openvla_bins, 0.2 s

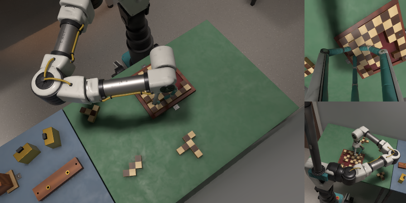R 37 -17 993, 1 39 92, 43 -83 34, 30, tips 0 -22 199, 19 11 200, -18 8 199. Base. Camera 961, -7 -39 -92

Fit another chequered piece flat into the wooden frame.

128 130 131 128 128 128 22 128 128 128 128 128 128 128 128 128 128 128 128
